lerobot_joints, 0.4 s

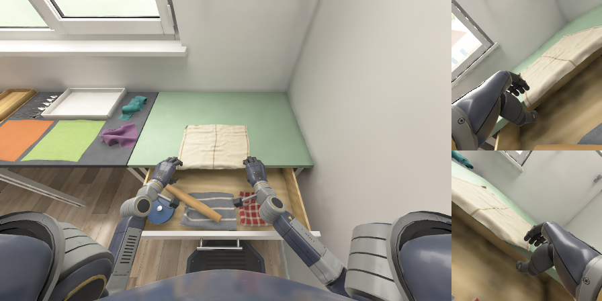R joints -57 -26 21 108 -51 -29 66, 434 -98 810, 54 10 -84, 83 14 55, 51, tips 15 14 124, 21 80 126, 4 80 126, -13 81 121, -28 83 110. L joints -25 -29 29 113 46 -25 -35, 421 215 822, 47 -11 -88, -85 19 -48, 51, tips 15 -14 124, 21 -80 125, 4 -80 125, -13 -80 122, -28 -83 110. Torso joints 575. Base. Head 0 54. Camera 104 0 1427, 58 0 -81, 0 -100 0
{"right_j1.pos": -56.6, "right_j2.pos": -26.1, "right_j3.pos": 21.0, "right_j4.pos": 108.2, "right_j5.pos": -50.8, "right_j6.pos": -29.2, "right_j7.pos": 66.3, "right_grip.pos": 53, "right_thumb_x.pos": 14.8, "right_thumb_y.pos": 13.9, "right_thumb_z.pos": 124.5, "right_index_x.pos": 20.9, "right_index_y.pos": 80.0, "right_index_z.pos": 125.5, "right_middle_x.pos": 3.6, "right_middle_y.pos": 80.1, "right_middle_z.pos": 125.5, "right_ring_x.pos": -12.7, "right_ring_y.pos": 80.6, "right_ring_z.pos": 121.3, "right_little_x.pos": -27.8, "right_little_y.pos": 82.8, "right_little_z.pos": 109.5, "left_j1.pos": -25.4, "left_j2.pos": -29.5, "left_j3.pos": 29.4, "left_j4.pos": 113.4, "left_j5.pos": 45.6, "left_j6.pos": -25.3, "left_j7.pos": -34.8, "left_grip.pos": 53, "left_thumb_x.pos": 15.0, "left_thumb_y.pos": -13.9, "left_thumb_z.pos": 124.3, "left_index_x.pos": 21.0, "left_index_y.pos": -79.8, "left_index_z.pos": 125.0, "left_middle_x.pos": 3.8, "left_middle_y.pos": -80.1, "left_middle_z.pos": 125.3, "left_ring_x.pos": -12.6, "left_ring_y.pos": -80.4, "left_ring_z.pos": 121.8, "left_little_x.pos": -27.6, "left_little_y.pos": -82.7, "left_little_z.pos": 109.6, "t1.pos": 575.3, "forward.pos": 0.0, "left.pos": 0.0, "turn_left.pos": 0.0, "pan.pos": 0.0, "tilt.pos": 54.3}

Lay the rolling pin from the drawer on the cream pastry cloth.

{"right_j1.pos": -56.1, "right_j2.pos": -27.1, "right_j3.pos": 20.1, "right_j4.pos": 109.8, "right_j5.pos": -51.4, "right_j6.pos": -29.7, "right_j7.pos": 66.7, "right_grip.pos": 61, "right_thumb_x.pos": 14.8, "right_thumb_y.pos": 10.2, "right_thumb_z.pos": 124.5, "right_index_x.pos": 20.9, "right_index_y.pos": 83.7, "right_index_z.pos": 125.5, "right_middle_x.pos": 3.6, "right_middle_y.pos": 83.8, "right_middle_z.pos": 125.5, "right_ring_x.pos": -12.7, "right_ring_y.pos": 84.2, "right_ring_z.pos": 121.3, "right_little_x.pos": -27.7, "right_little_y.pos": 85.0, "right_little_z.pos": 109.5, "left_j1.pos": -24.5, "left_j2.pos": -31.6, "left_j3.pos": 28.3, "left_j4.pos": 118.6, "left_j5.pos": 40.5, "left_j6.pos": -35.2, "left_j7.pos": -31.5, "left_grip.pos": 58, "left_thumb_x.pos": 15.2, "left_thumb_y.pos": -11.7, "left_thumb_z.pos": 124.3, "left_index_x.pos": 21.0, "left_index_y.pos": -81.7, "left_index_z.pos": 124.9, "left_middle_x.pos": 3.8, "left_middle_y.pos": -82.5, "left_middle_z.pos": 125.3, "left_ring_x.pos": -12.6, "left_ring_y.pos": -82.8, "left_ring_z.pos": 121.8, "left_little_x.pos": -27.6, "left_little_y.pos": -85.2, "left_little_z.pos": 109.6, "t1.pos": 575.3, "forward.pos": -0.1, "left.pos": 0.0, "turn_left.pos": 0.0, "pan.pos": 0.0, "tilt.pos": 54.3}
